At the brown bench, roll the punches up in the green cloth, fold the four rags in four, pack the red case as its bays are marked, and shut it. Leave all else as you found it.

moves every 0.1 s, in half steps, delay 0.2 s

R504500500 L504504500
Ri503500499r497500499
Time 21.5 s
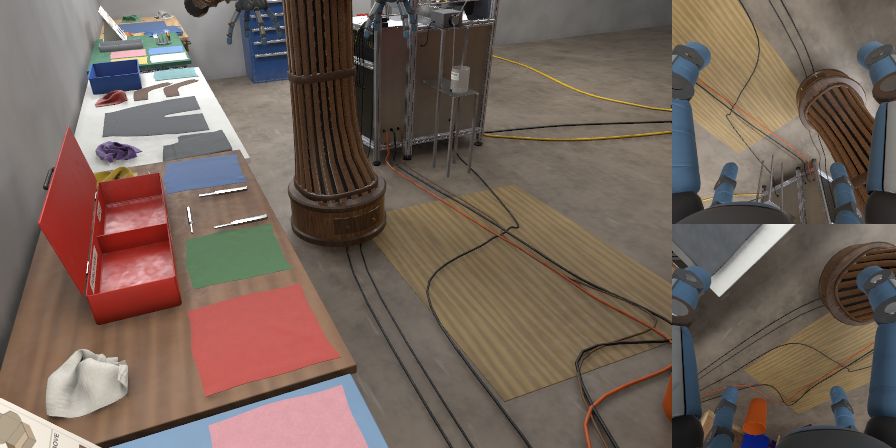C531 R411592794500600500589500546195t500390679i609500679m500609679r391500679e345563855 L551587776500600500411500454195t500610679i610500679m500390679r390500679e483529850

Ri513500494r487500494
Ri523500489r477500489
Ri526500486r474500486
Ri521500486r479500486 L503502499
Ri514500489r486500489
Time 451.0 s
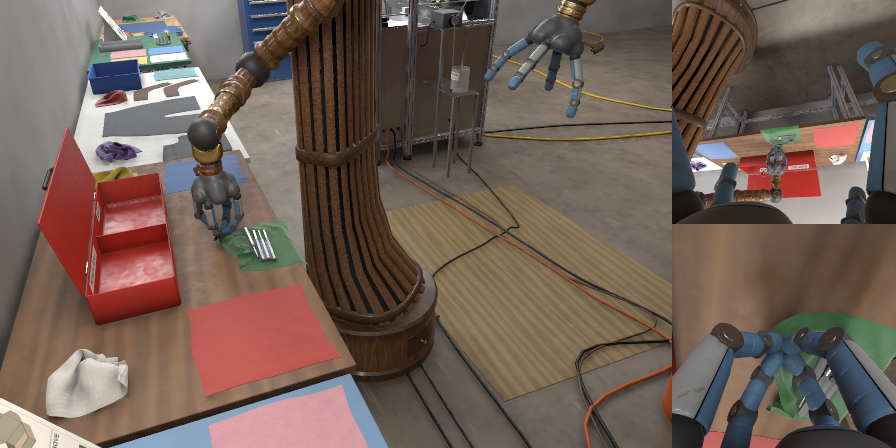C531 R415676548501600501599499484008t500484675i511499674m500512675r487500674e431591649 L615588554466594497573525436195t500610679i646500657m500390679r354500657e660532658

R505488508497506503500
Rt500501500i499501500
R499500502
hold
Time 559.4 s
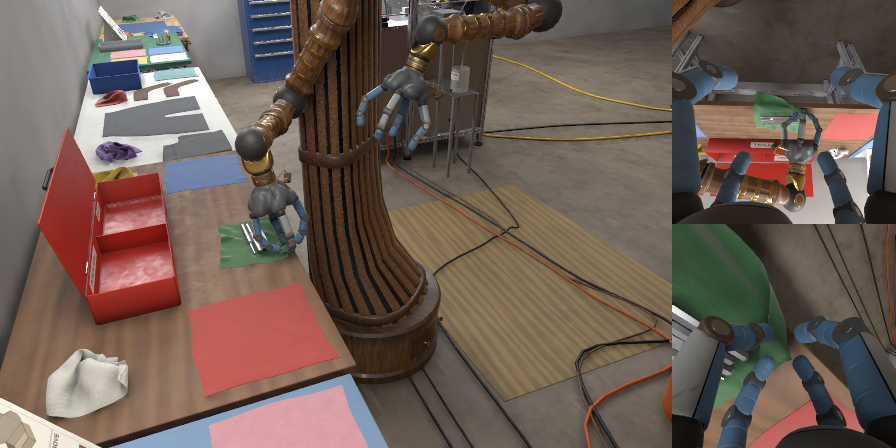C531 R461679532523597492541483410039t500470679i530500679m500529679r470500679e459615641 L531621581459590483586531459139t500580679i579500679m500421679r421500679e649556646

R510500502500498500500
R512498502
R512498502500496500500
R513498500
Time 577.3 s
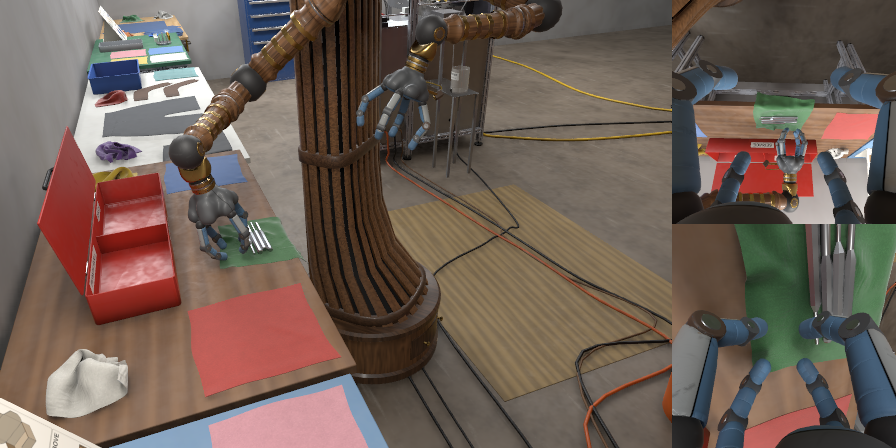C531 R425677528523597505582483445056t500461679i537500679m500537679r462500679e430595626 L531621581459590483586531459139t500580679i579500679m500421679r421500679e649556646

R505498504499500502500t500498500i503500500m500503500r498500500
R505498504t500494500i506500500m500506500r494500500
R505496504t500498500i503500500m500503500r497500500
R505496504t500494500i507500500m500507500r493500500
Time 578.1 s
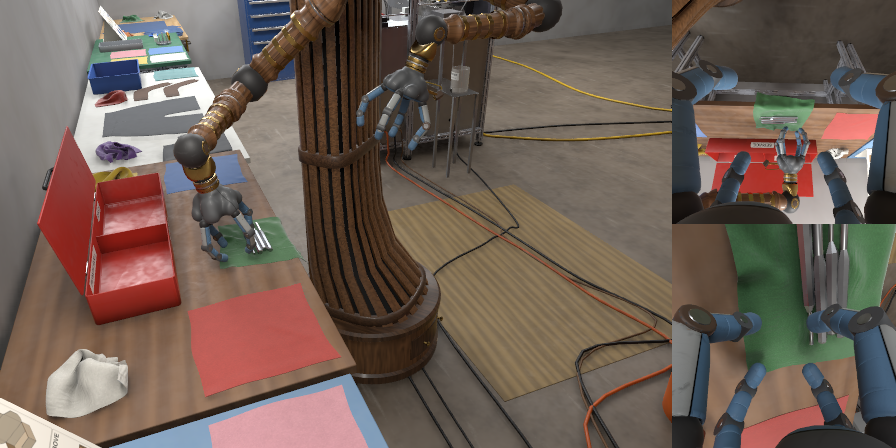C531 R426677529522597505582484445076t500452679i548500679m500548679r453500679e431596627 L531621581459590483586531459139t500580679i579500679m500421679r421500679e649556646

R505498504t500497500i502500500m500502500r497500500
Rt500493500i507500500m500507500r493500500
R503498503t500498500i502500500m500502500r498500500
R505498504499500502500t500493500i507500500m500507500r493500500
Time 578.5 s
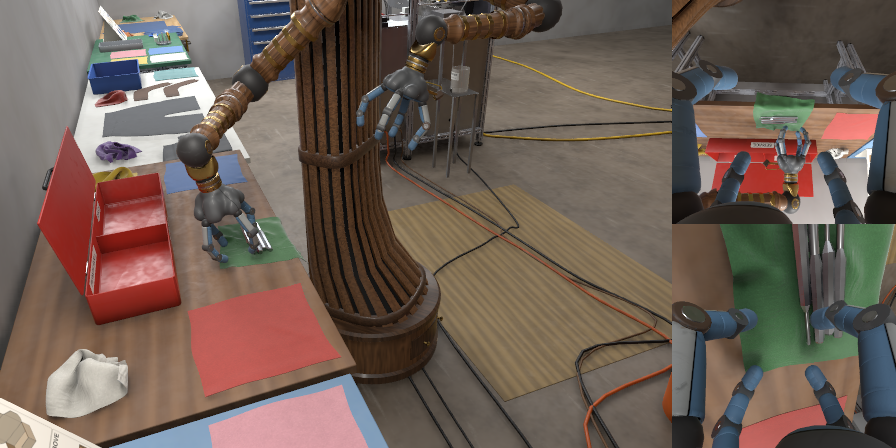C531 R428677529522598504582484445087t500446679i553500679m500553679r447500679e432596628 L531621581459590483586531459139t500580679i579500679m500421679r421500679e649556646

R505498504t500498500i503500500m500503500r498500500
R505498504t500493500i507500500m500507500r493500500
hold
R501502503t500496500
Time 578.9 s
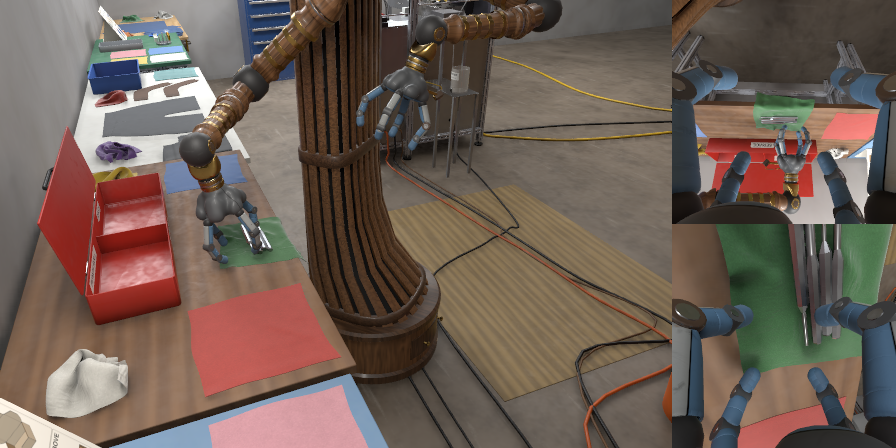C531 R429677529521598504582485445098t500441679i559500679m500559679r441500679e432596628 L531621581459590483586531459139t500580679i579500679m500421679r421500679e649556646

R501506503i502500500m500502500
R501508503
R499508502
R499508502
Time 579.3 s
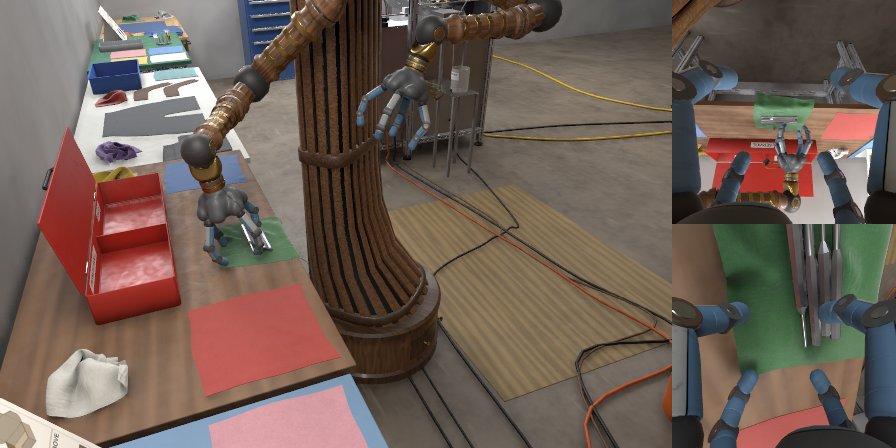C531 R429678529521598504582485445107t500436679i563500679m500563679r437500679e432597628 L531621581459590483586531459139t500580679i579500679m500421679r421500679e649556646

R499508502t500502500i498500500m500498500r501500500
R499506502t500503500i495500500m500495500r505500500
R497506501t500507499i489500498m500489498r511499498
R497506501t500513497i482500496m500482496r519499496
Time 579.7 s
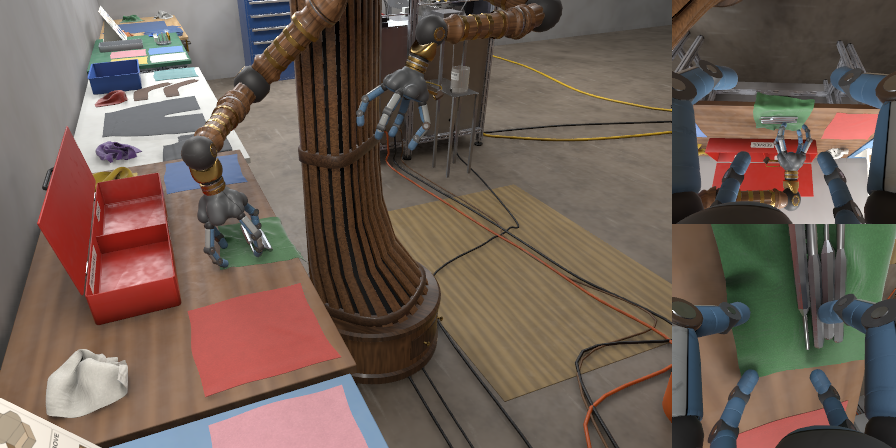C531 R429679529520598504582485445106t500437679i563500679m500562679r437501679e433597628 L531621581459590483586531459139t500580679i579500679m500421679r421500679e649556646

R497506501t500516497i479500495m500479495r521500495
R497504501t500512498i485500497m500485497r515500497
R497500501t500506500i493500500m500493500r506500500
R497498501t500500501i502500502m500502502r498500502
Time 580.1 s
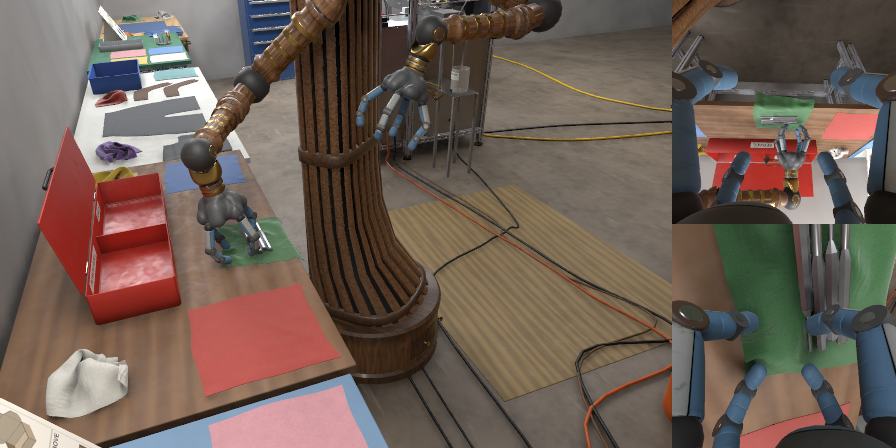C531 R428680529520598505582486445071t500452676i543500675m500542675r458500674e433597628 L531621581459590483586531459139t500580679i579500679m500421679r421500679e649556646

R496498500t500496502i509500503m500509503r491500503
R495500502t500492503i513500504m500513504r487500504
R495502502501500498500t500494503i509500503m500509503r491500503
R495502502t500493503
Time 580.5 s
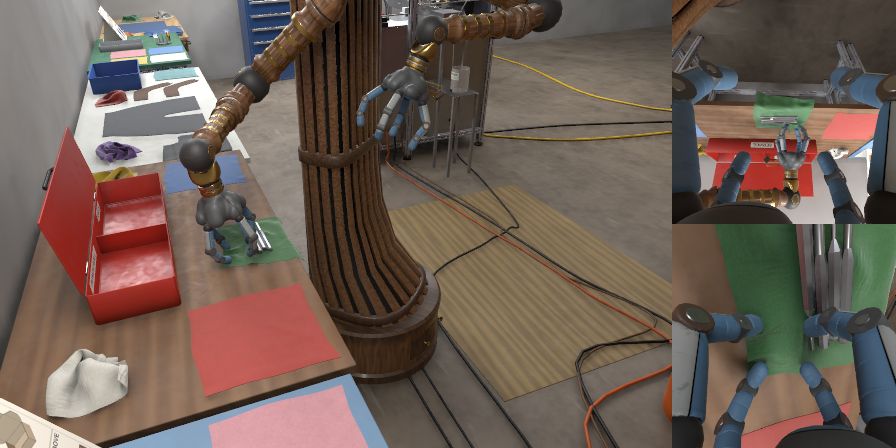C531 R428680529521598504582485445070t500454676i544500677m500544677r456500677e432597627 L531621581459590483586531459139t500580679i579500679m500421679r421500679e649556646

R495504502t500497502i499500500m500499500r498500501
R495506502t500500501i495500499m500495499r502500500
R493506502t500504499i489500497m500489497r508499498
R493506502499500497500t500508498i483500495m500483495r515499496
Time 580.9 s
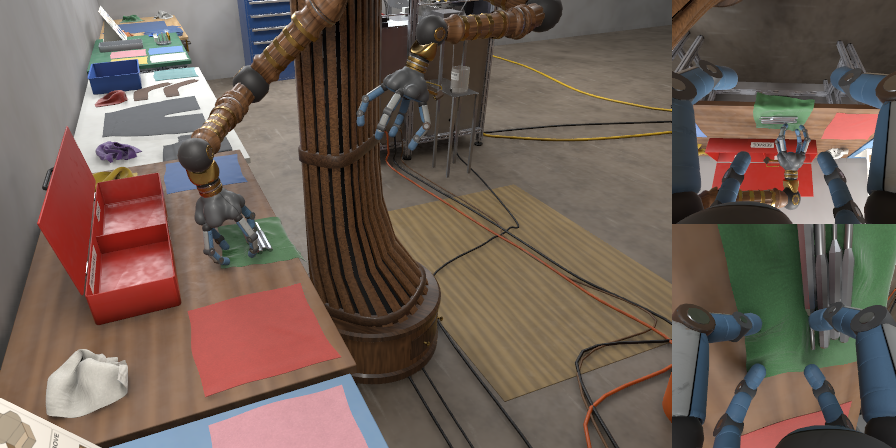C531 R427680529521598505582485445077t500453678i550500679m500550679r453501678e432597627 L531621581459590483586531459139t500580679i579500679m500421679r421500679e649556646

Rt500511497i481500494m500481494r518499495
R497504501t500510497i485500495m500485495r515500495
Rt500505500i493500499m500493499r507500499
Rt500500502i501500502m500501502r499500502
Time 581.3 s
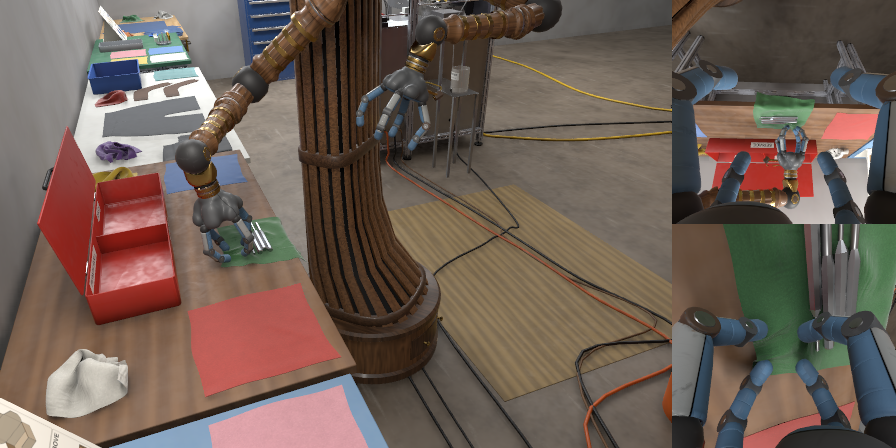C531 R426681528522598505582485445048t500464675i531500673m500531673r469500674e432597626 L530621581459590483586531459139t500580679i579500679m500421679r421500679e649556646

R499498504t500498503i505500504m500505504r495500504
Ri505500503m500505503r495500503
Rt500497502i504500502m500504502r496500502
Rt500497502i503500502m500503502r497500502
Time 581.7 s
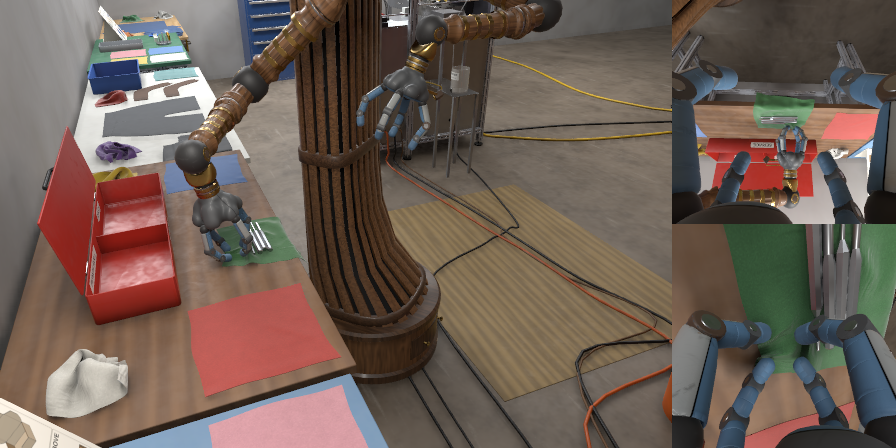C531 R426681528522598504582484445044t500467676i531500675m500531675r470500675e432597626 L531621581459590483586531459139t500580679i579500679m500421679r421500679e649556646

Rt500496502i503500502m500503502r497500502
Ri503500501m500503501r497500501
R497502501t500494502i504500501m500504501r495500501
R496502500501500498500r495500502
R494504500i503500501m500503501r495500502
Rt500496502m500501500
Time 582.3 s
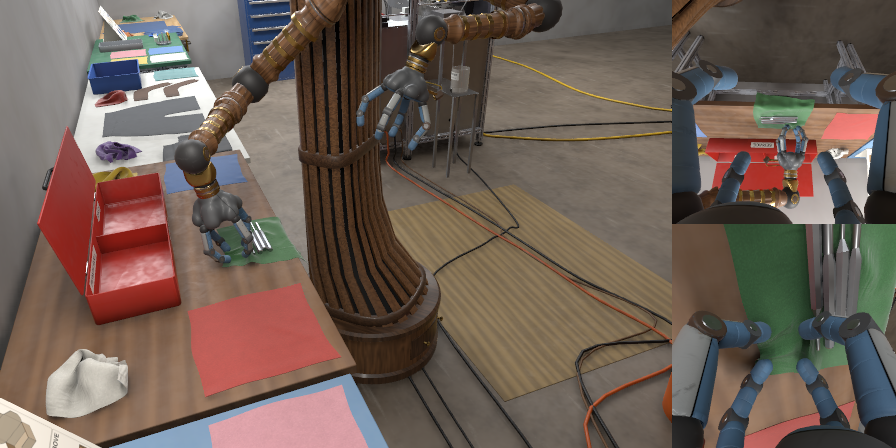C531 R426681528522597505582484445051t500466676i537500678m500537678r465500677e432596626 L531621581459590483586531459139t500580679i579500679m500421679r421500679e649556646

R494504500t500500501i493500498m500493498r503499499
R494504500499500497500t500505498i485500494m500485494r511499496
R494506500t500509497i480500492m500480492r517499493
R496504499t500508497i485500493r515500494
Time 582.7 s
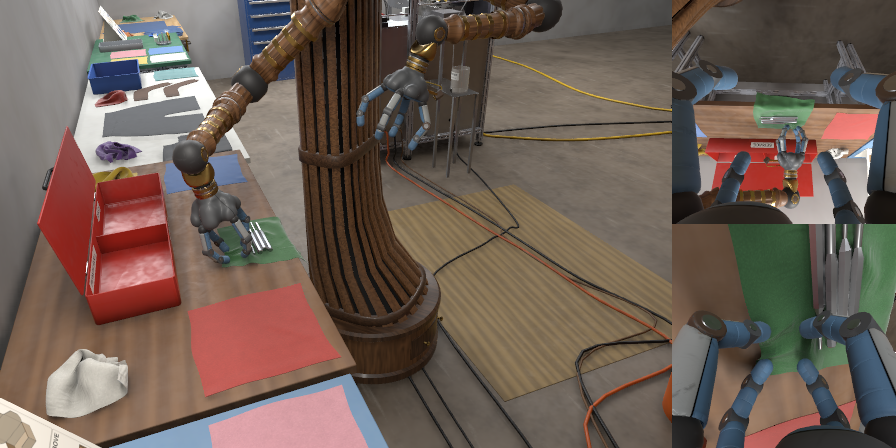C531 R425681528522597505582484445051t500466676i537500678m500537678r466501677e431596625 L531621581459590483586531459139t500580679i579500679m500421679r421500679e649556646

R498500499t500506499i491500497m500491497
R497500501t500505499i495500499m500495499r505500499
Ri497500500r503500500
R496498500t500504500i496500500m500496500r503500500
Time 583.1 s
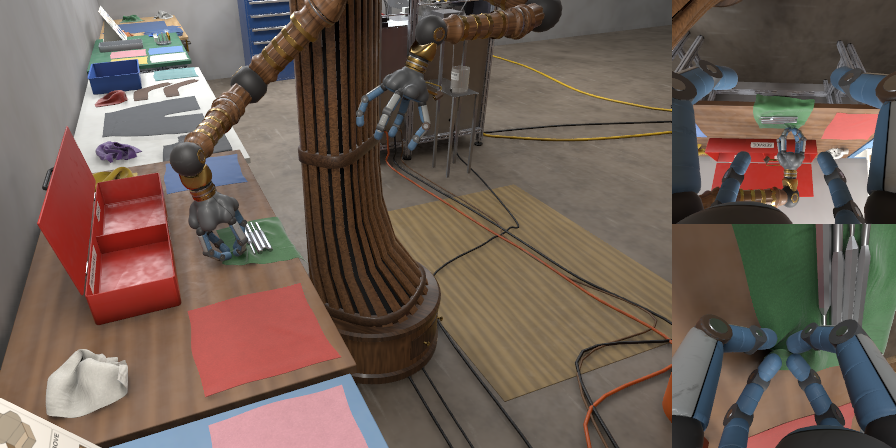C531 R424682527523597505582483445021t500476673i517500670m500517671r483500670e431596625 L531621581459590483586531459139t500580679i579500679m500421679r421500679e649556646

R496500500499500502500t500503500r503500500
R495500502t500503499i496500499m500496499r504500499
R497500503499500502500t500503500i498500500m500498500r503500500
R496500500499500504500t500498502i504500503m500504503r497500503
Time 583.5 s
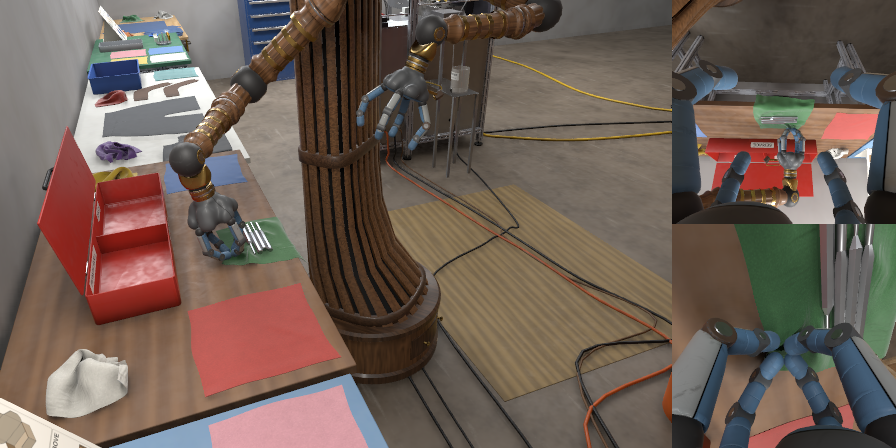C531 R423682527523597505582484445013t500481673i513500671m500513671r486500671e431596624 L531621581459590483586531459139t500580679i579500679m500421679r421500679e649556646

R496500500t500496504i507500505m500507505r493500505
R495500502499500502500i505500504m500505504r495500504
R497500503499500504500t500499502i500500501m500500501r500500501
R497502501t500501501i495500498m500495498r505500498
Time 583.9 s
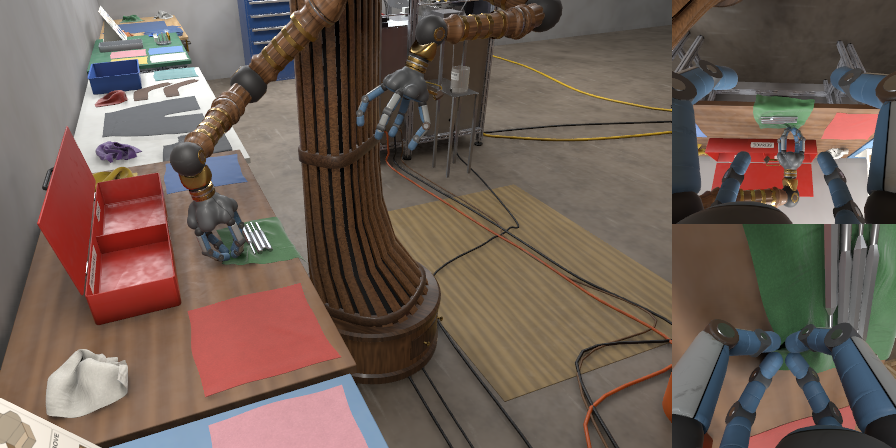C531 R423682527521598504582485445016t500481674i517500674m500517674r483500674e431596624 L531621581459590483586531459139t500580679i579500679m500421679r421500679e649556646

R497502501499500504500t500503499i492500496m500492496r508500496
R497502501t500504499i491500496m500491496r508500496
R497502501499500504500t500504498i492500496m500492496r507500496
R497500501t500504498m500493496r508500496
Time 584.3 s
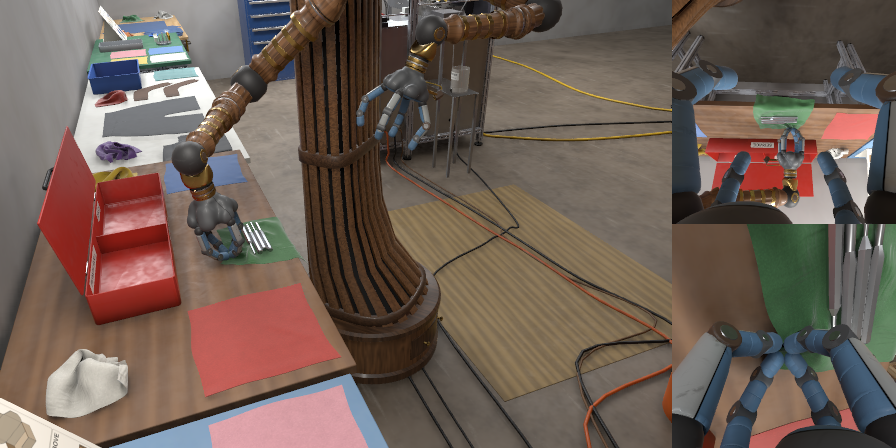C531 R422682527518598503583487445009t500484674i513500672m500513673r488500673e431596625 L531621581459590483586531459139t500580679i579500679m500421679r421500679e649556646

R497500501500500504500t500504498i493501496m500492496
Rt500503499i495501498m501494497r506499497
R499502502499500504500t500501500i498501500m501497499r503499499
Rt500503499i496501498m501495498r506499498
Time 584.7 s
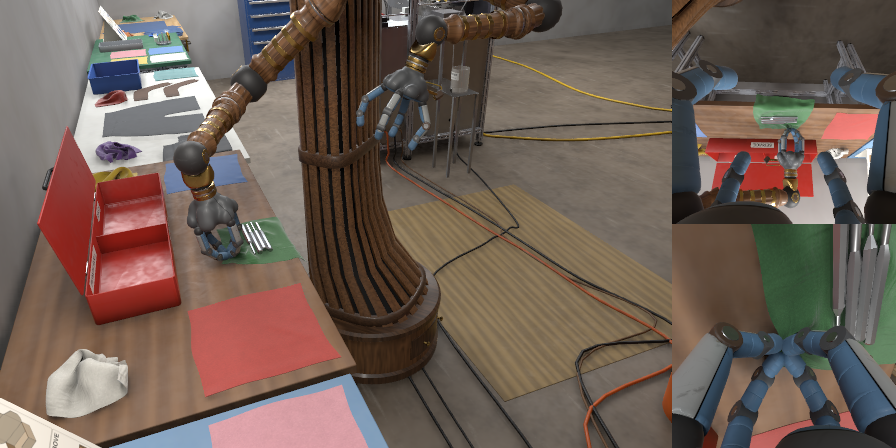C531 R421682527515599503583489445006t500485674i511499672m499511672r488501673e431596625 L531621581459590483586531459139t500580679i579500679m500421679r421500679e649556646

R499502504t500505498i493501497m501493496r508499496
Rt500506497i492501496m501492495r509499495
Rm501491495r509499495
Rt500506497
hold
R501498503499500502500r510499495
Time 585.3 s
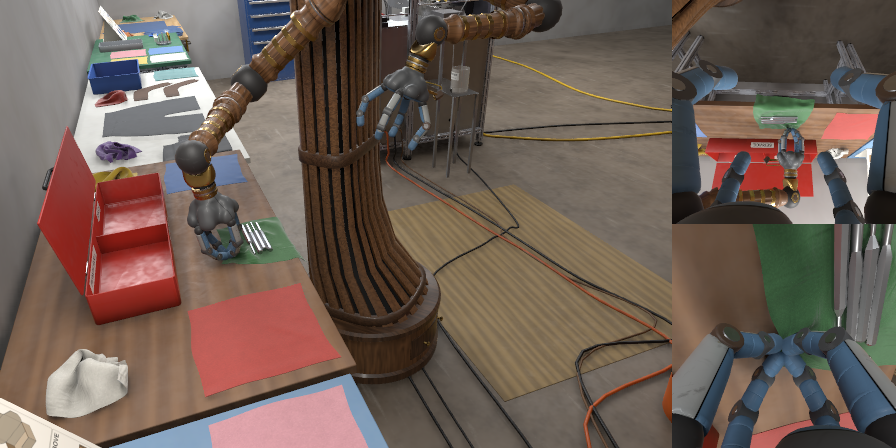C531 R421682527514599503583490445006t500485675i510499673m499511673r488501673e431596626 L531621581459590483586531459139t500580679i579500679m500421679r421500679e649556646

R504490501498500506500i492501495
R508480501499500508500i491501495
R508476501498500510500t500503499i497501499m500496498r506499497e504502508
R509474504496498509500t500500501i503502502m500501501r500499500
R513474505496496509500
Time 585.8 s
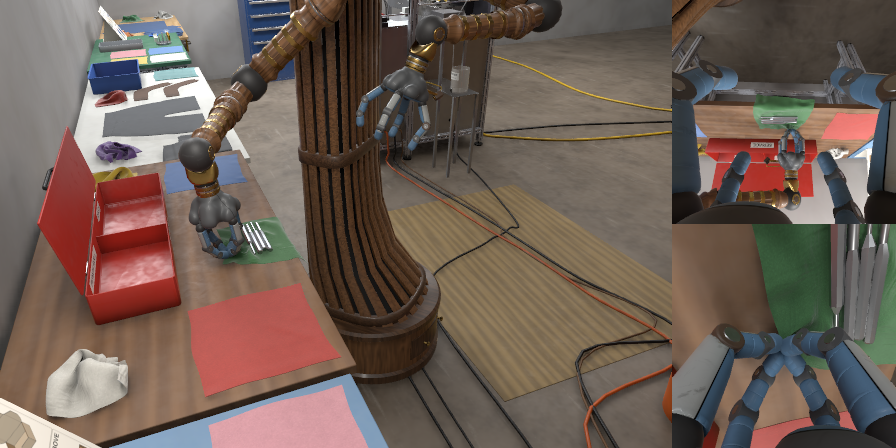C531 R422680526510599502583492445005t500485675i509498672m500510673r489501674e431595627 L531621581459590483586531459139t500580679i579500679m500421679r421500679e649556646

R515472506498496512500i501501501
R516472504498496512500m500498500r502500500
R516474504498494512500i499501500
R516474504498494510500t500502499
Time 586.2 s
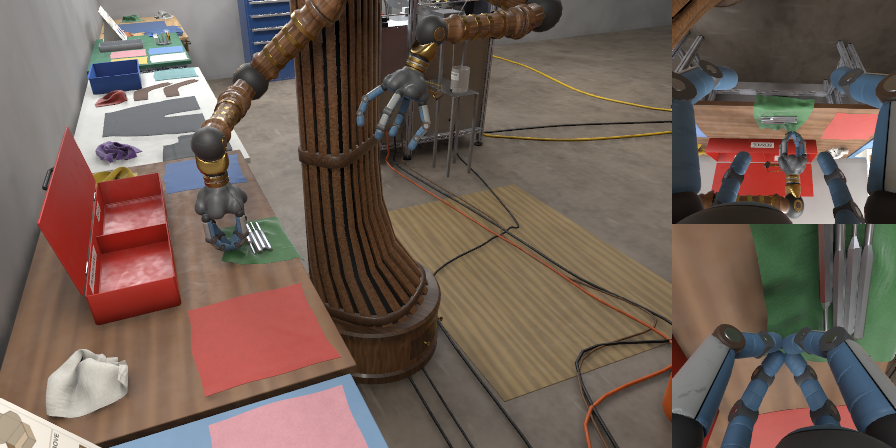C531 R424675527502600500585498447009t500484676i512499674m500513675r488500675e431595630 L531621581459590483586531459139t500580679i579500679m500421679r421500679e649556646

R517474506498494510500i498501500r502500499
R522480508496494511500m499497499
R528486511496496511500
R529488513496496511500
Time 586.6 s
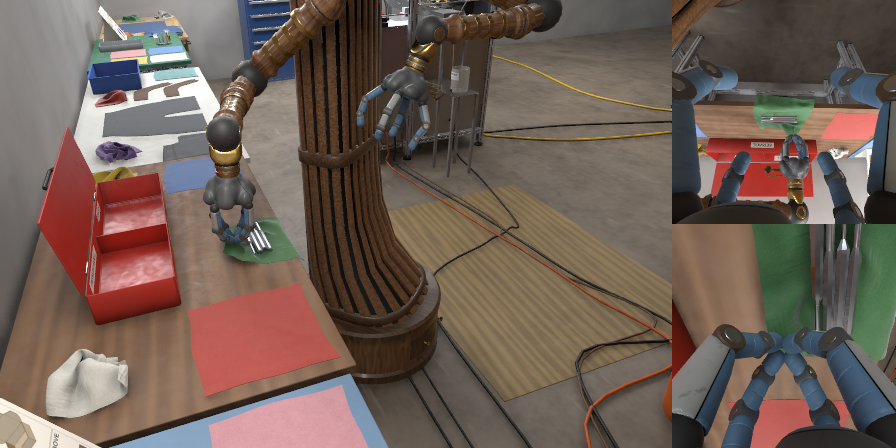C531 R427669527493600498587505451008t500485676i512499675m501513675r488500675e431594633 L531621581459590483586531459139t500580679i579500679m500421679r421500679e649556646

R527488512496496511500r503500499
R528488511498496512500
R524488509498496510500
R512492507t500503499i498501499
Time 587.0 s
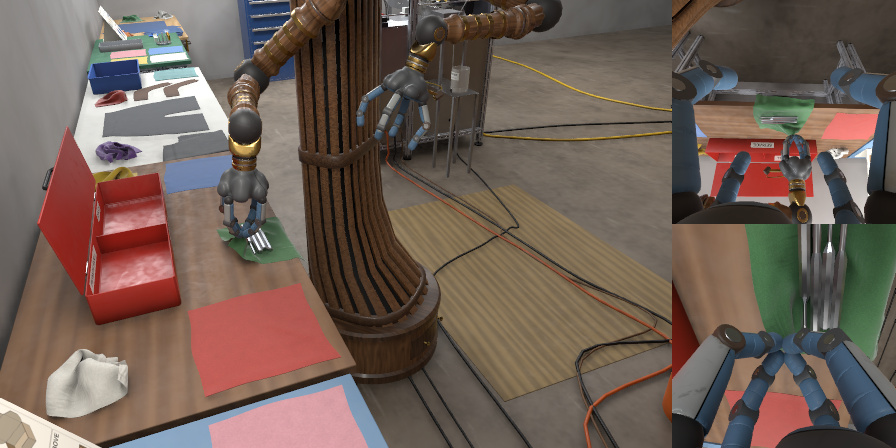C531 R433666529484599495588511453008t500485676i511499675m500512676r488500675e432594637 L531621581459590483586531459139t500580679i579500679m500421679r421500679e649556646

hold
R499500502
Rm500496498
hold
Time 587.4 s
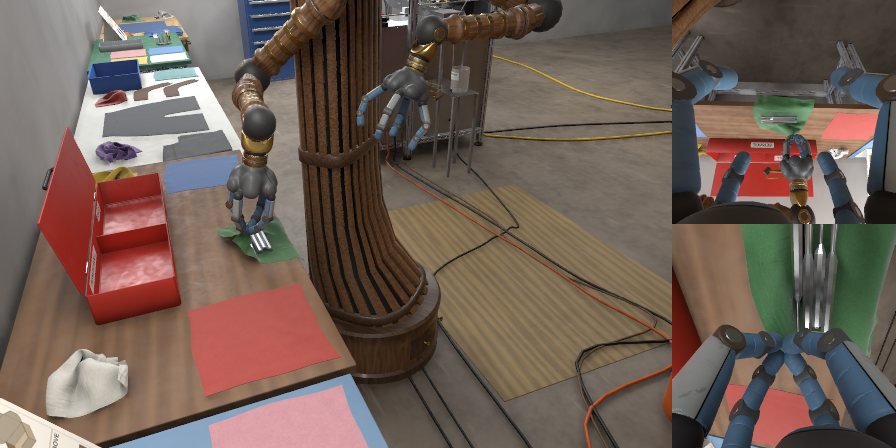C531 R436665530480598494588515455008t500485677i511499675m500512676r488501676e432594637 L531621581459590483586531459139t500580679i579500679m500421679r421500679e649556646

hold
hold
R518500509497498507500
R536502513494496515500
R543502516494494517500
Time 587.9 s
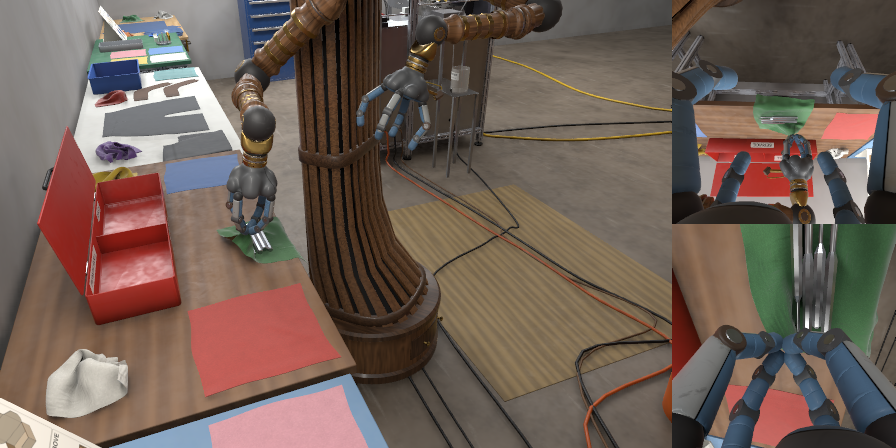C531 R437665530479598493588515455008t500485677i511499675m500512676r488501676e432594637 L531621581459590483586531459139t500580679i579500679m500421679r421500679e649556646

R543502516494496517500
R536508513494498515500
R528514511496500511500
R522516508496500509500
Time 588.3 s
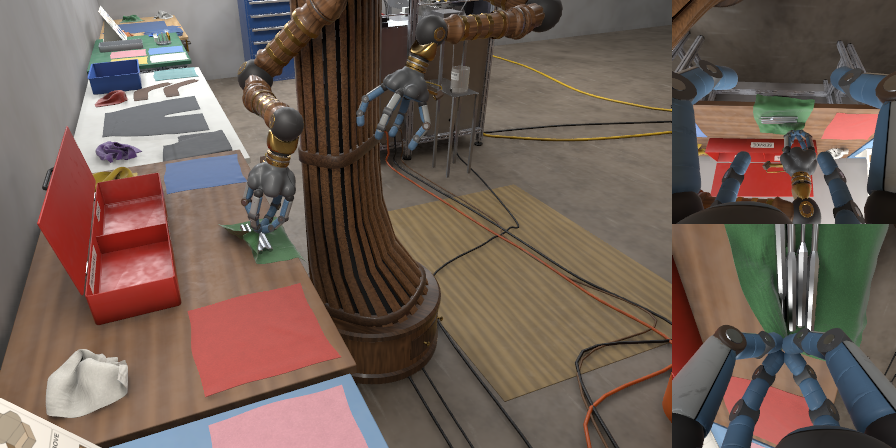C531 R445666532469594489587523457008t500485677i511499675m500512676r488501676e434595639 L531621581459590483586531459139t500580679i579500679m500421679r421500679e649556646

R522516508496500509500
R524516511496500509500
R524516511496500509500
R520518510497500507500
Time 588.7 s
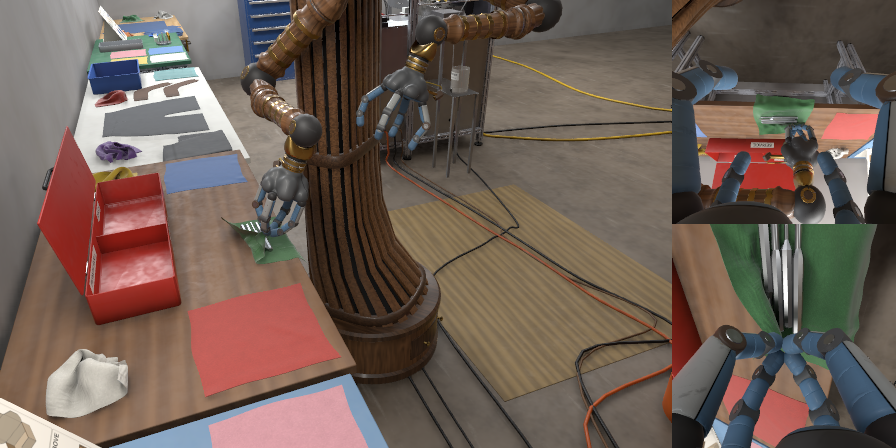C531 R451670534460591485585530456008t500485677i511499675m500512676r488501676e436597639 L531621581459590483586531459139t500580679i579500679m500421679r421500679e649556646

R516520508498500506500
R516522508498498506500
R514520507498500506500
R509512505499500504500r503500498
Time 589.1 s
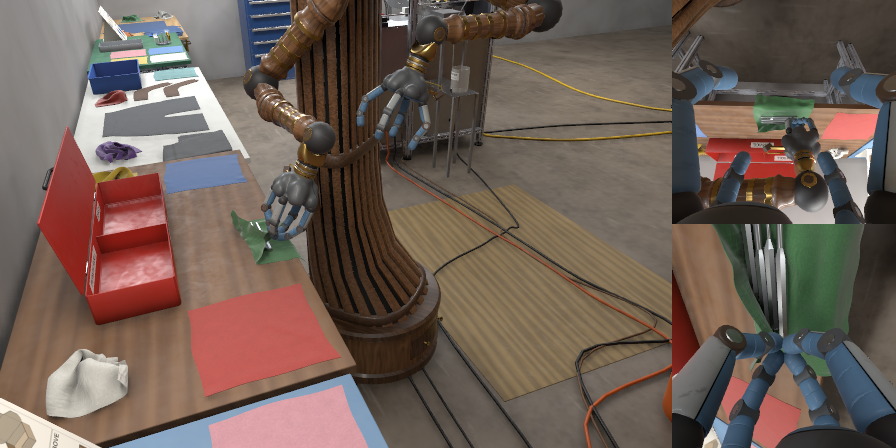C531 R455674535455588484583534455007t500485677i511499675m500512676r488501676e438599639 L531621581459590483586531459139t500580679i579500679m500421679r421500679e649556646

Rt500503498i496501498m500494497r505500497
R499498504t500498503i505501504m500504503r496500503
Rt500500503i502501504m500501503r498500504
Rt500501502r499500503
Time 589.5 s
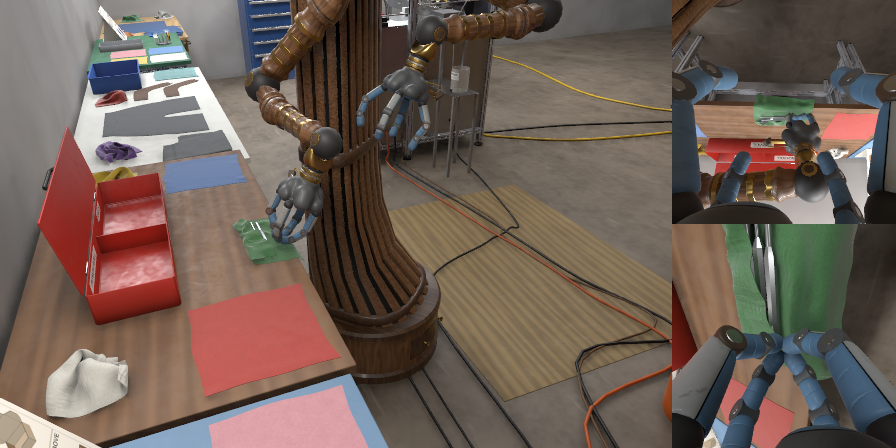C531 R456676536453587483582535455006t500486676i511499675m500512676r489500675e439601638 L531621581459590483586531459139t500580679i579500679m500421679r421500679e649556646

Rt500505500i497500501m500497501r503500501
Rt500506500i495500500m500495500r506500500
R497498501t500505500i494500500m500495500
Rt500506499i493500499m500493499r507500499
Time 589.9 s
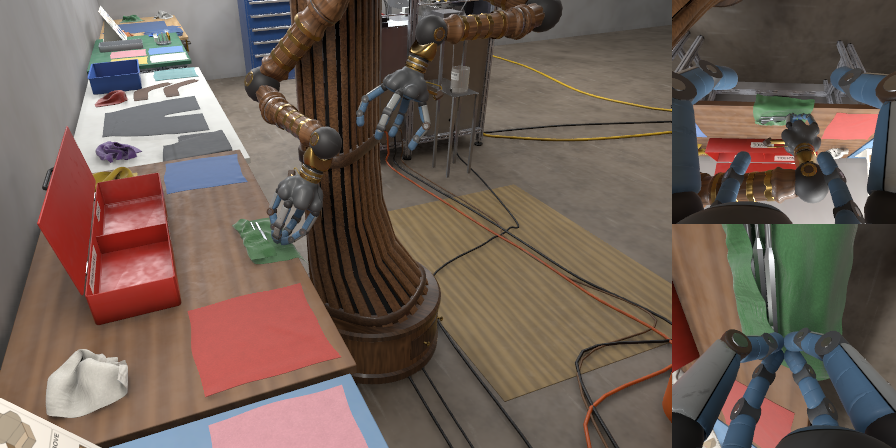C531 R456676536453587483582535455006t500487679i513500680m500513679r487500679e438600638 L531621581459590483586531459139t500580679i579500679m500421679r421500679e649556646

Rt500505497i493500496m500494496r507500496
Rt500506496i492500495m500492495r509500495 L499500504t500499500i499500500r501500500
R503498503t500505497i494500496m500494496r506500496 L495512509499500502500
R507498505t500502498i497500497m500496498r503500497 L488528515498500506500t500498500m500501500
R509496505t500496499i503500499m500503499r496500499 L485536518495500507500t500497500i496500500m500504500r504500500
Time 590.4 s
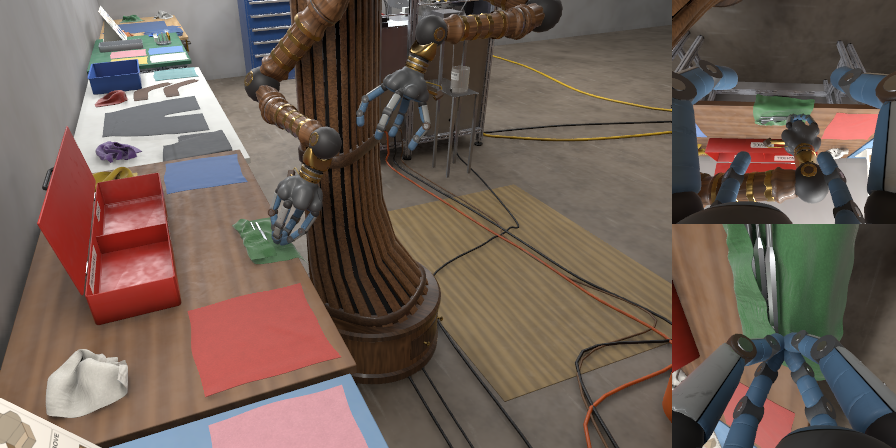C531 R456676536454587483582535455003t500489680i511500680m500512680r489500680e438600638 L531621581459590483586531459139t500579679i579500679m500421679r421500679e649556646

R509496505t500500499i500500499m500500499r500500499 L486536520495500507500t500499500i499500500m500501500r501500500
R507498505t500495499i504500499m500505499r496500499 L486534520497500507500t500498500i497500500m500503500r503500500
R507498505t500498500i501500500m500501500r499500500 L487536519497500507500t500494500i492500500m500508500r509500500
R507498505t500493500i507500500m500507500r493500500 L485536518496500505500t500499500i499500500m500501500r502500500
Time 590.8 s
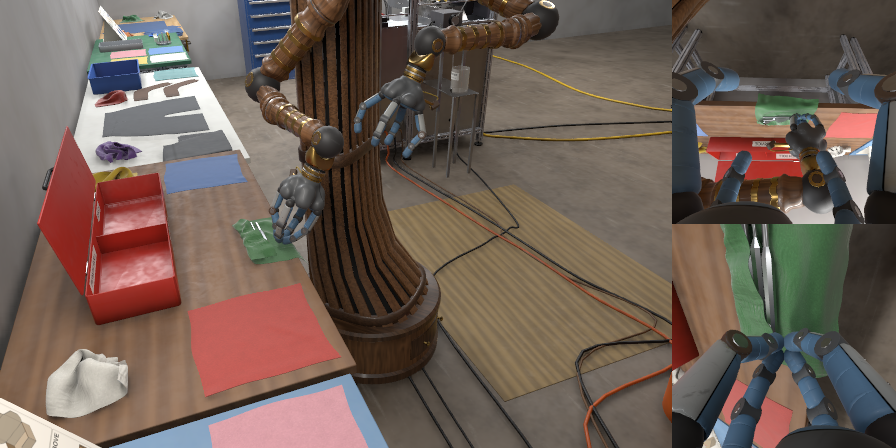C531 R458676536453587483582535455007t500487679i513500679m500513679r487500679e439601638 L528628584455588481584534458134t500577679i577500679m500423679r423500679e649563650

R509498505t500498500i503500500m500502500r497500500 L485536518496500505500t500499500i501500500m500500499
R509496505t500494500i507500500m500507500r493500500 L485536518497500507500t500501500i502500500m500498500e497528518
R507496503499500502500t500498500i502500500m500502500r498500500 L482536519497500507500m500501500r501500500
R515494495497500503500t500493500i507500500m500507500r493500500 L463544518494500511500t500499500i499500500m500501500r501500500
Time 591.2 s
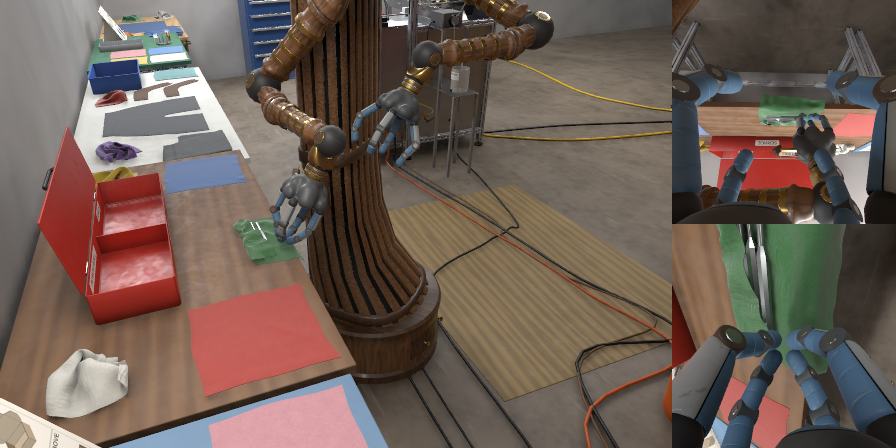C531 R460676537454587483582535455016t500482679i518500679m500518679r482500679e439601638 L525636588451585480583537457129t500574679i574500679m500426679r427500679e649571655

R524492488495498507500t500498500i502500500m500502500r498500500 L438554517493500514500t500498500i498500500m500502500r502500500
R528492483496496509500t500494500i507500500m500507500r493500500 L423558516494500517500t500497500i496500500m500504500r504500500
R528492483496496509500t500498500i503500500m500503500r497500500 L422560516494502517500t500499500i499500500m500502500r502500500
R526490482497496507500t500493500i508500500m500508500r492500500 L423560516492502516500t500498500i497500500m500503500r503500500
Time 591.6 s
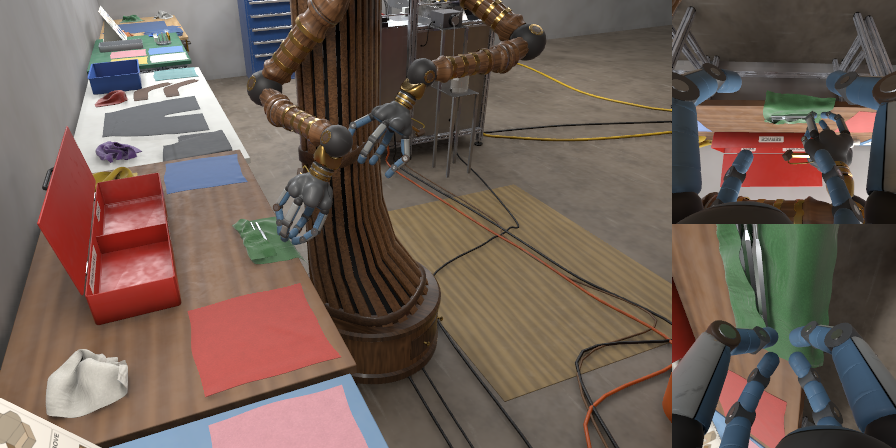C531 R463674535451585481582537455027t500476679i523500679m500523679r477500679e441603636 L516646591444580477579543456127t500574679i574500679m500426679r427500679e645581659

R528490483497496507500t500498500i502500500m500503500r497500500 L423560518491500518500t500493499i492500499m500508499r508500499
R528490483496498509500t500494500i507500500m500507500r493500500 L423560518491500518500t500499500i499500500m500501500r501500500
R528492483495498509500t500498500i503500500m500503500r497500500 L426558515492500516500t500495500i493500500m500507500r507500500
R518500487495498507500t500493500i508500500m500507500r493500500 L440546507495500513500t500501500i501500500m500498500r498500500
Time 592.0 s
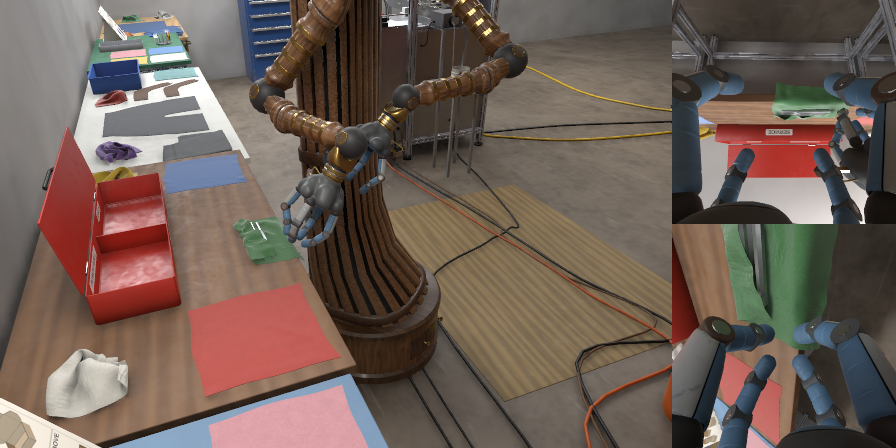C531 R469673531447582478581541457038t500471679i529500679m500529679r471500679e443607629 L499659594434571474572550453119t500570679i570500679m500431679r431500679e634596664

R509510493498500506500t500498500i503500500m500502500r498500500 L456534497496500511500i499500500m500500501r499500500
R506514496499500504500t500493500i507500500m500507500r493500500 L467528492496500509500t500501500i502500500m500498500
R505514498499500504500t500498500i502500500m500503500r497500500 L469528491495500509500i499500500m500501500r501500500
R505514498499502504500t500493500i507500500m500508500r492500500 L469526491495500509500t500498500i500501500m500501500r501500500
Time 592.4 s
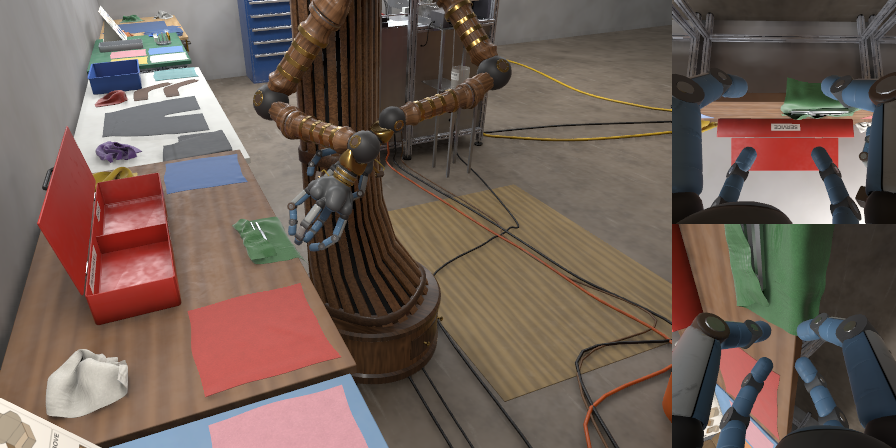C531 R473672528443578475579544457048t500466679i534500679m500534678r466500679e446610624 L487669595428563472567555450114t500568679i567500679m500434679r434500679e625605666

R507514498497502503500t500498500i502500500m500503500r497500500 L469526493496500509500i499500500m500501500
R505514498497500503500t500493500i507500500m500507500r493500500 L469526493496500509500t500497500i496500500m500504500r504500500
R505514498499500504500t500498500i503500500m500502500r498500500 L469526493497500507500t500499500i498500500m500502500r502500500
R505514498499502504500t500493500i508500500m500507500r493500500 L469526493495500507500t500498500i497500500m500503500r503500500
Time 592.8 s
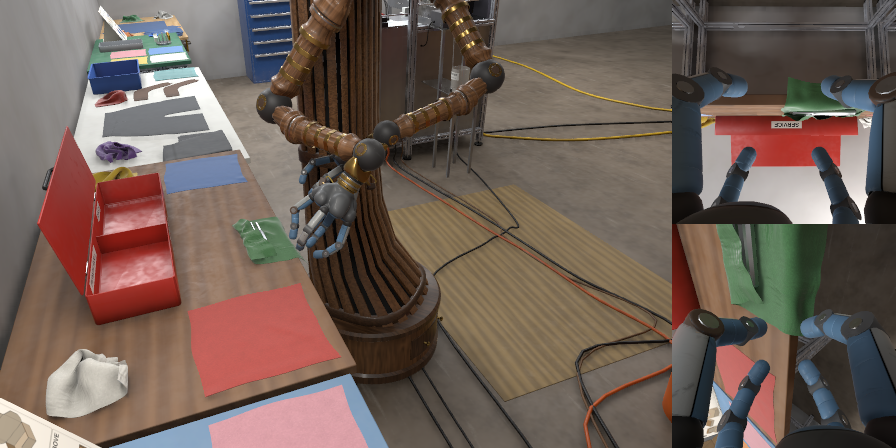C531 R474676526440576475577546455061t500460679i540500679m500540679r460500679e449612622 L479676592423556471562558448114t500567679i567500679m500433679r433500679e619607664

R505514498499502504500t500498500i503500500m500502500r498500500 L469526493495500509500t500498500i499500500m500501500r501500500
R505514498t500493500i507500500m500507500r493500500 L469528493496500509500t500497500i495500499m500505499r504500499
R506514496499500504500t500498500i502500500m500503500r498500500 L469528493497500507500t500498500i499500500m500501500r501500500
R506514496497500503500t500493500i507500500m500507500r493500500 L467528492497500507500
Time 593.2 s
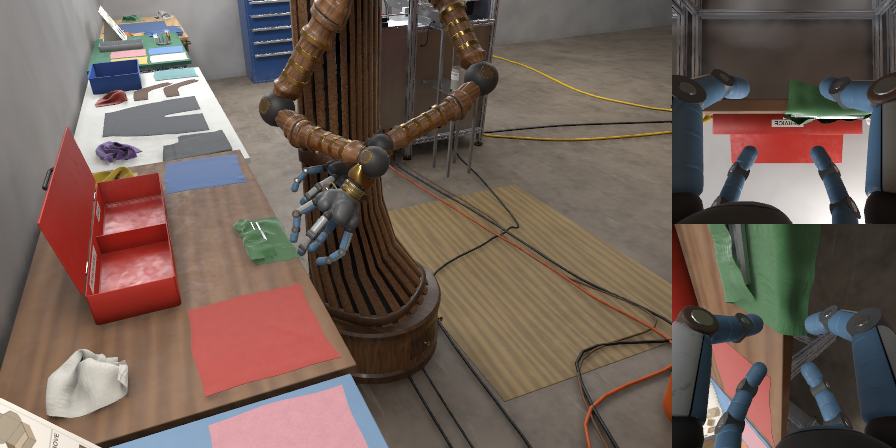C531 R475680525438574475575548454072t500454679i546500679m500546679r454500679e451614620 L471681590419551470558561446109t500565679i564500679m500436679r436500679e613606658

R505514498497502503500t500498500i502500500m500502500r497500500 L469528493496500509500t500499500i501500500m500499500
R505512498499502504500t500493500i507500500m500507500r493500500 L469526493495500509500r501500500
R507512498499500504500t500490500i511500500m500511500r489500500 L469524493495500507500r501500500
R504508500t500485500i515500500m500515500r485500500 L481516495
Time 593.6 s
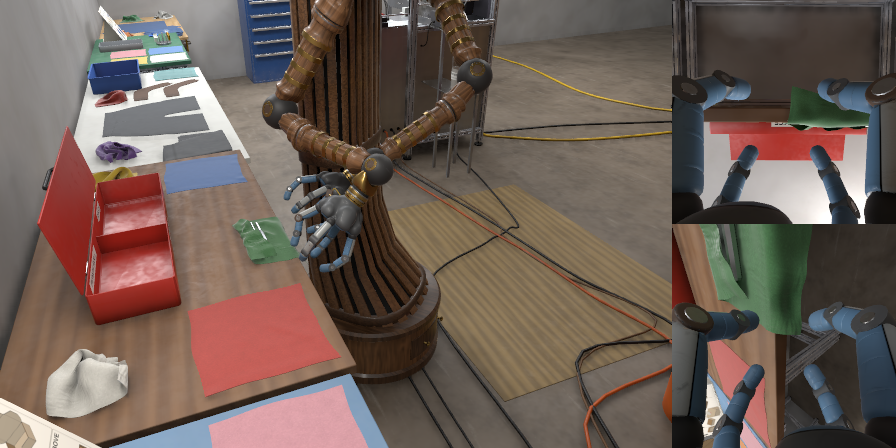C531 R477683524436572474573549453083t500448679i551500679m500551679r449500679e453616619 L464688588416544469554564445106t500563679i563500679m500438679r437500679e603601646

hold
hold
hold
hold
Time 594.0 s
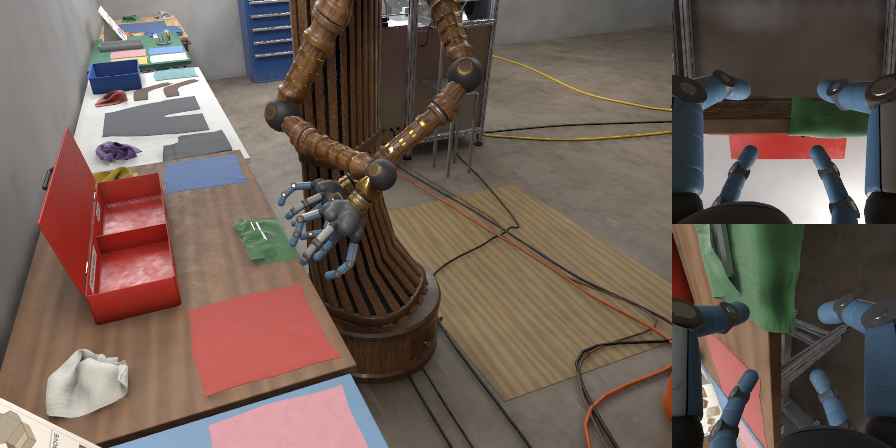C531 R478685523434571474573550453111t500434679i565500679m500565679r435500679e455617617 L460691586414541468552564444105t500563679i563500679m500437679r438500679e596599641

hold
R489500494500502500500t500499500i501500500m500501500r499500500 L487504501497500507500
R483500487i502500500m500502500r498500500 L476506502494500515500
R480502484500502500500t500499500 L470506501494500517500
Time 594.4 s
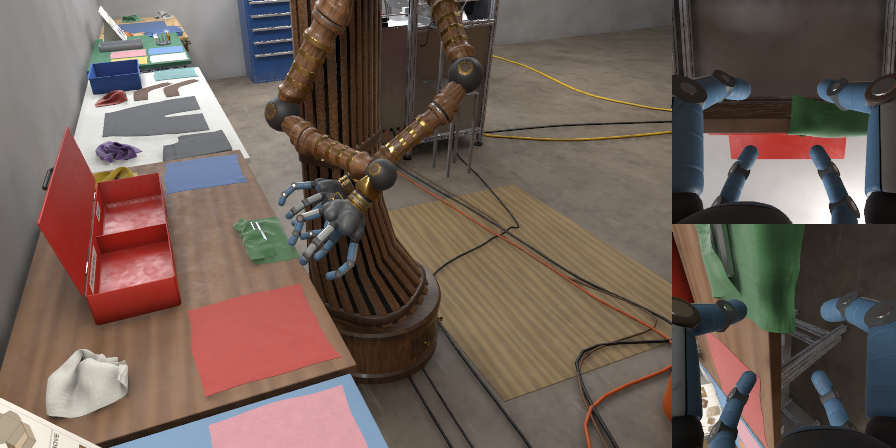C531 R478685523434571474573550453114t500433679i567500679m500567679r433500679e455617618 L460691586415541468552564444105t500563679i563500679m500437679r438500679e596599642

R480502486500502500500 L470506500494498517500
R480498490 L469504497
R483498494 L468500494499500504500
R481498495 L467496490
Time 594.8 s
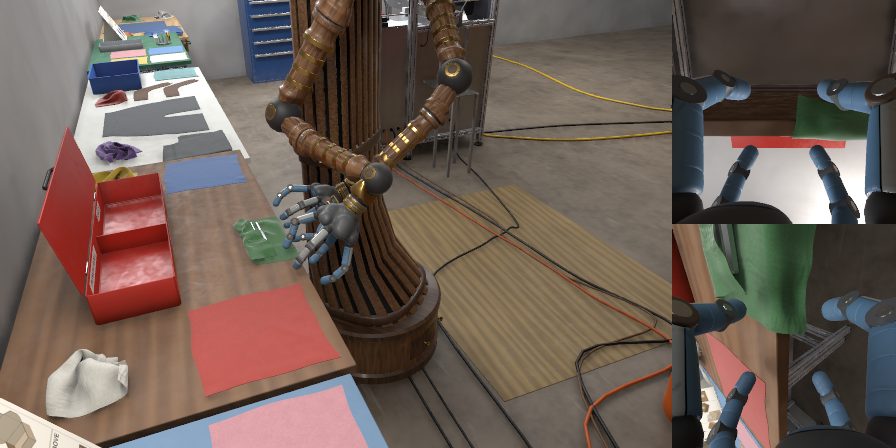C531 R473686520434571475572550452117t500432679i568500679m500568679r432500679e456617617 L454692585410529467544568441105t500563679i563500679m500437679r438500679e586600640

R479498494 L468498488
R479498494e489492496 L468500488e458496493
R482498496t500501500i499500500m500499500r501500500 L469498491i499500500m500501500r501500500e462494494
R489494500t500504500i494500500m500494500r506500500 L482492496r500500501e482496496
